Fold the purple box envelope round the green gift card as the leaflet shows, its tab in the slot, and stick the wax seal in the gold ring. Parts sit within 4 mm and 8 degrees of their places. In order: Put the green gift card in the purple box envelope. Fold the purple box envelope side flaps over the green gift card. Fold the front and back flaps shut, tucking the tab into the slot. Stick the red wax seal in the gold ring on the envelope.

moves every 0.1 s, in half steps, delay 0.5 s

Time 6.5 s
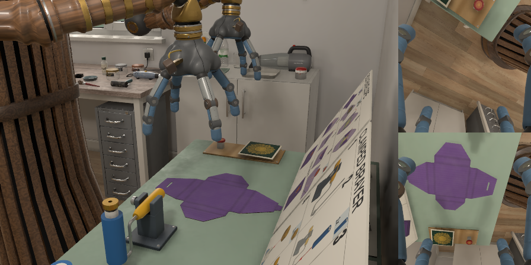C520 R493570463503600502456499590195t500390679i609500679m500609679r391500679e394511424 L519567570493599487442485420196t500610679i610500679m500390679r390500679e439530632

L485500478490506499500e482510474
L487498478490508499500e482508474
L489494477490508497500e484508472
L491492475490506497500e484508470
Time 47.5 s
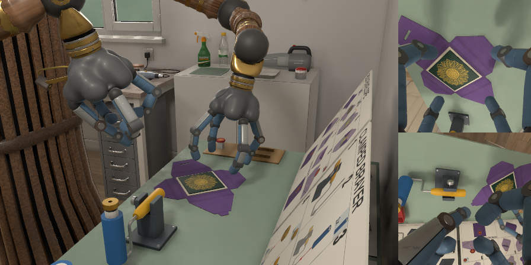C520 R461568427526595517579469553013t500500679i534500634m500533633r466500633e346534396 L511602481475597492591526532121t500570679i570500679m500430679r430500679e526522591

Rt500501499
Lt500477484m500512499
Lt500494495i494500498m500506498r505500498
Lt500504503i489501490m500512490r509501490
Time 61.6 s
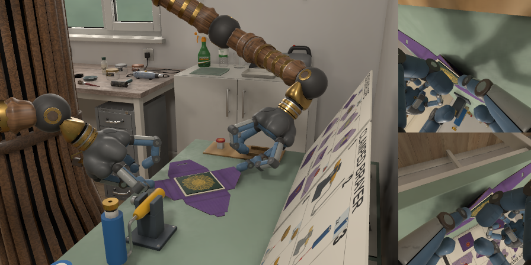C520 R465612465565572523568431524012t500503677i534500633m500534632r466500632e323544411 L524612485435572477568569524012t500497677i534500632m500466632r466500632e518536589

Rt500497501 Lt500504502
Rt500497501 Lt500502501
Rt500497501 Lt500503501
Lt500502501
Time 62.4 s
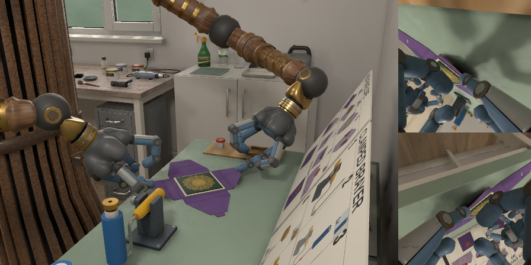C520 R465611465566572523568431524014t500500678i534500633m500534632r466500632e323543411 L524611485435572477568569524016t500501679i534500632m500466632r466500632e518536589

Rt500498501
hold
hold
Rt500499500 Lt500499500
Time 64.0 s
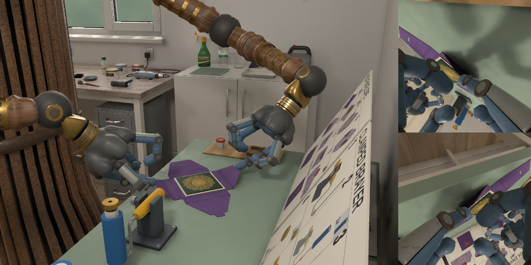C520 R466610465566572523568431524012t500502677i534500633m500534632r466500632e325544410 L522610485435572477568569524013t500498677i534500632m500466632r466500632e519535590

R523488509495500511500t500498502 L475488493503500492500t500502501
R524490511497500510500t500498502e552518497 L475490493503500492500t500502502
R526496513497500508500t500498501e553520501 L473494494503500492500
R528502512497500508500t500502499 L471500492503500492500
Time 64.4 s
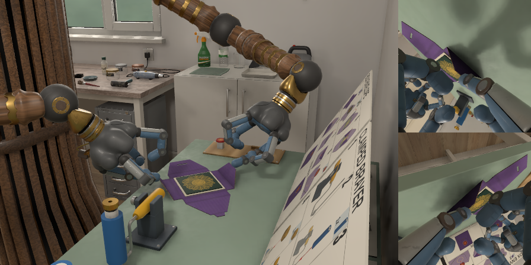C520 R469607466563574522570433525013t500502678i534500633m500534632r466500632e330545409 L519607484437574478570567525014t500499678i534500632m500466632r466500632e519534592

R526510511 L471510492t500501500
R519518509499500496500t500497501 L479520495498500502500t500502501
R511524507501500490500t500500499 L486524498495500509500t500501500
R505524505503500490500t500499499 L490522499495500509500t500503501e490516487
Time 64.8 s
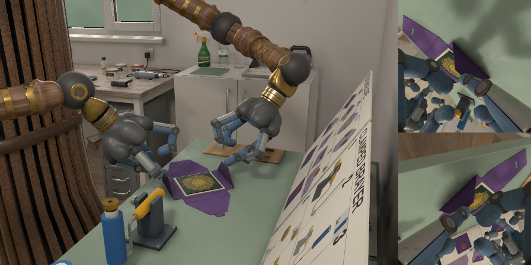C520 R475605468558579521575439526014t500500679i534500633m500534632r466500632e341548408 L514605482442579480575561527016t500500679i534500632m500466632r466500632e520533594

R503520504t500497501 L492520499497500506500t500500499e494508487
R502516502502502498500 L496516501t500501500
R500506502 L498506502
R496490501t500499501 L502490502t500501500
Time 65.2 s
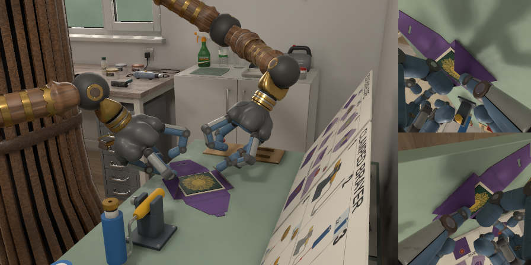C520 R479609470558579520574438526014t500501678i534500633m500534632r466500632e345552410 L509609480442578479574562526016t500501680i534500632m500466632r466500632e518536593

R490482497t500499501 L509482505t500501500
R481482495 L517482510t500499500
R473492494 L524490511
R469504492498500502500 L530502512502500498500
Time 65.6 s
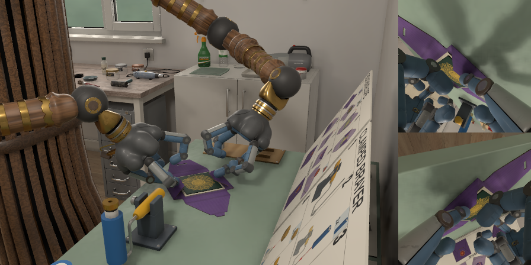C520 R480612470560577521573436525015t500499679i534500633m500534632r466500632e343553412 L508612480439576478572565525016t500501679i534500632m500466632r466500632e517538592

R473514492499498504500t500501500 L526514513503500495500
R479520495499498504500t500502499 L519520509501500494500
R486520498499500504500 L511522507
R492518501 L503520504
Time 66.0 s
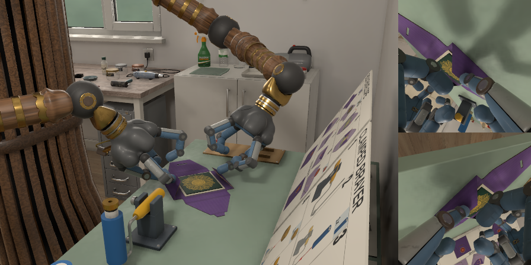C520 R476610469560577521573436525016t500498679i534500633m500534632r466500632e339550410 L512609481439576478572564525016t500501679i534500632m500466632r466500632e518536593

R498512502 L498512502
L498504502
R498500500
hold
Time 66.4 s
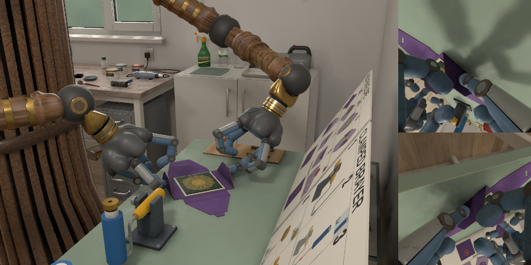C520 R472614467558579520574438526014t500500679i534500633m500534632r466500632e337548409 L517613483442578479574562526015t500500679i534500632m500466632r466500632e518536592

hold
R505500503498500502500 L496500501
R511500507497500505500 L490500497500500502500
R511500507499500504500 L488502498497500508500
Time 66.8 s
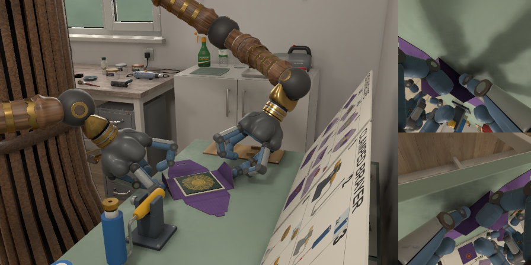C520 R471615467558579520575439526014t500500679i534500633m500534632r466500632e337549410 L517615483442579479574562526015t500500679i534500632m500466632r466500632e517537592

R509500505t500499501 L492502499494500513500
R507500505t500498501 L496502501494500515500e496506484
L496500503496500515500
R503498504500500500500 L496500503495500511500
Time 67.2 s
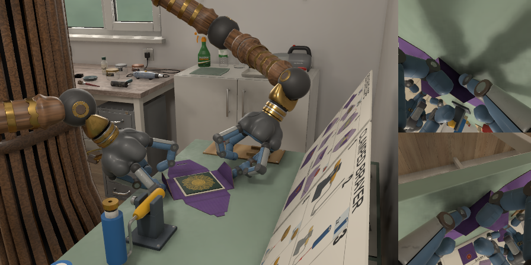C520 R473615467556580520576440527013t500501678i534500633m500534632r466500632e339549409 L516615483441578479574562526015t500500679i534500632m500466632r466500632e517537591

R503496504t500498501
R503494504t500498501 L494500501
R503494504
R503494504
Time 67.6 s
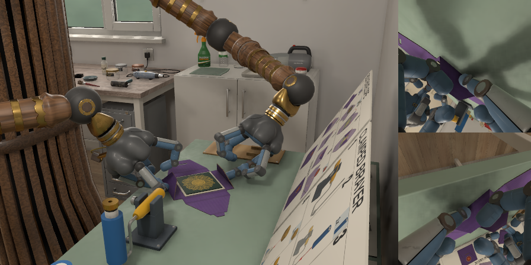C520 R474615468556581519576441527013t500501678i534500633m500534632r466500632e341550409 L515615482434571476567570524015t500500679i534500632m500466632r466500632e516539589

R503496506t500502499
R503496506
R505494503t500504498
R505494503
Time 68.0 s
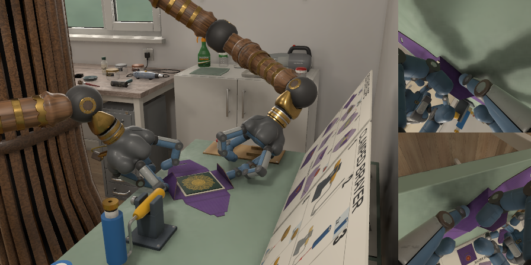C520 R474615468555581519576441527017t500498680i534500633m500534632r466500632e341550409 L515615483432570475566572523015t500500679i534500632m500466632r466500632e516539589

R505494505t500506497
R505494505
R505494505t500507496
Rt500508496
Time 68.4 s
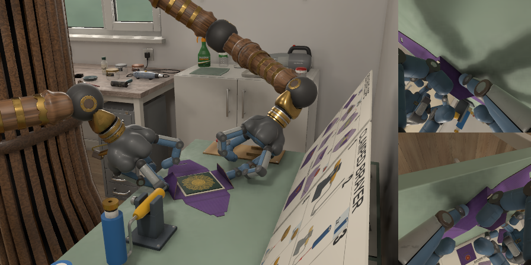C520 R474614468555581519577442527018t500496681i534500633m500534632r466500632e342550409 L515615483433570475566572523015t500500679i534500632m500466632r466500632e516539589

hold
Rt500508495
Rt500508496
hold
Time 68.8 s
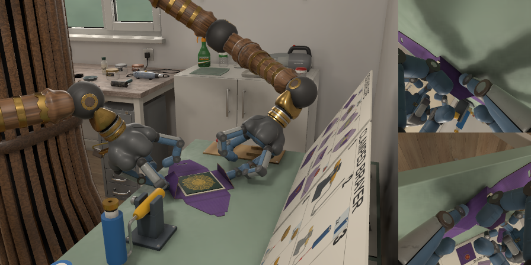C520 R475613468555581519577442527018t500496681i534500633m500534632r466500632e343550409 L516615483433570475566572523015t500500679i534500632m500466632r466500632e516539589

Rt500507496 Lt500500499
Rt500505497
R505496505t500505497
R507494505t500505496 Lt500499499
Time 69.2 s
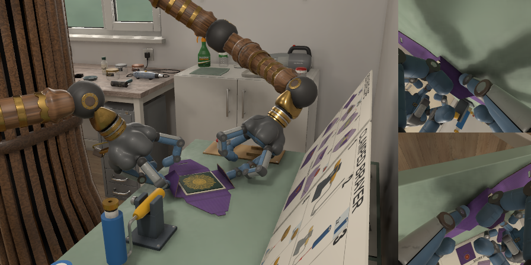C520 R475613468555581519577442527015t500499679i534500633m500534632r466500632e343550409 L516615483433570475566572523016t500500679i534500632m500466632r466500632e516539589

Rt500504497
R503496504t500502498
R503494504 Lt500499500
R503494504
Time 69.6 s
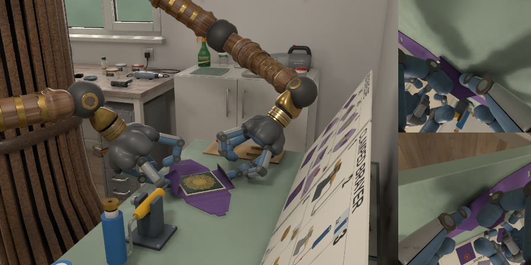C520 R475613468555581519577442527013t500502678i534500633m500534632r466500632e343550409 L516615483433570475566572523016t500501678i534500632m500466632r466500632e516539589

R505496503t500499501
R505496503t500498501 Lt500499500
R505496503t500498502
R505496503 Lt500500501
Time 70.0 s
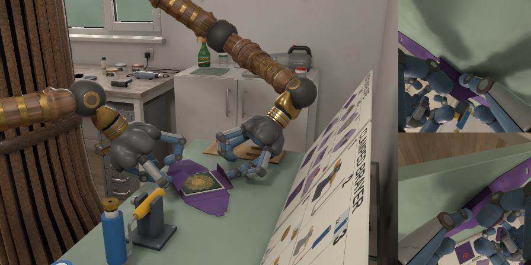C520 R476612469555581520576441527010t500504676i534500633m500534632r466500632e344550409 L515616482432569475566572523015t500500678i534500632m500466632r466500632e516540589

Rt500500501
Rt500499500
Rt500499500 Lt500501501
Lt500502501
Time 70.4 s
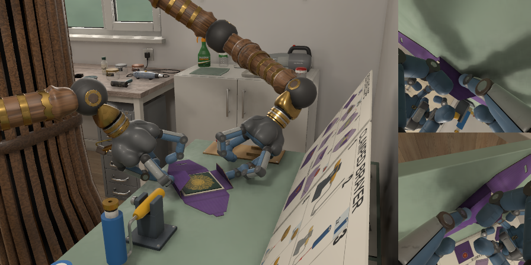C520 R477611469555581520576441527013t500502677i534500633m500534632r466500632e345551409 L515616482432569476566572523015t500499678i534500632m500466632r466500632e516540589

R498500502500500498500t500499500 L498498500501500496500
R496504501501500494500 L498498500505502489500
R496508501503502494500t500499501 L498498500506502483500t500503501
R496510501501502494500t500499501 L496498499505500481500
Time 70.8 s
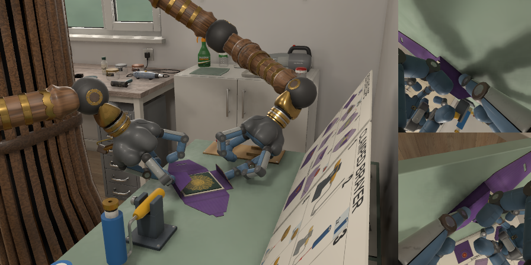C520 R477611469555581520576441527013t500501678i534500633m500534632r466500632e345551409 L515616482432569475566572523015t500499679i534500632m500466632r466500632e516540589

R496512501501500494500 L496498501504500487500t500502501
R498514500503500494500t500497502 L496500501t500502500
R500512502503500494500
R503508504501500494500
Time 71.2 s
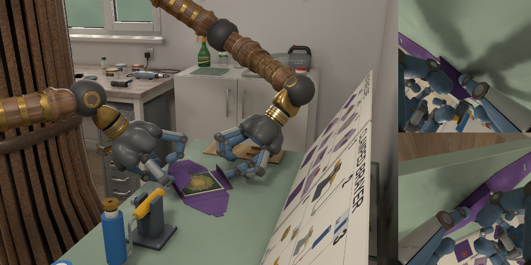C520 R477612469558579520575438525012t500502677i534500633m500534632r466500632e342551410 L515615482437575478571566524014t500499679i534500632m500466632r466500632e517538590

R503508504501500494500t500498501 L496500501t500501500
R503506504t500497501 L494500501
R503504504502500498500 L494498501500500502500
Rt500498501 L496496501499500506500
